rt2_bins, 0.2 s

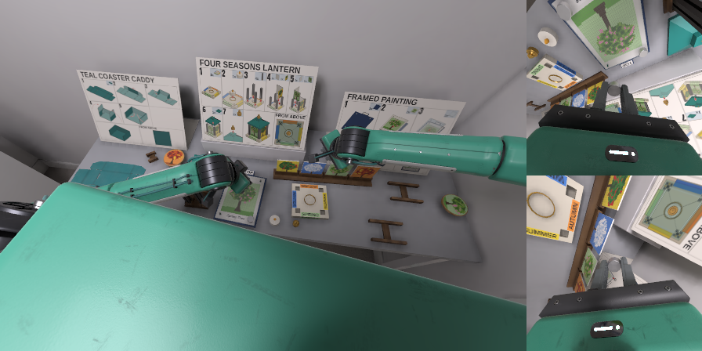R 594 -84 179, 47 14 -87, 60 68 44, 24. L 433 172 171, 49 -10 -87, 51 84 18, 24. Base. Camera 120 17 772, 48 13 -87, 26 -97 0

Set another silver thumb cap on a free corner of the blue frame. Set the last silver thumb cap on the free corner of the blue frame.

0 128 128 128 128 128 128 254 128 128 128 128 128 128 255 132 119 151
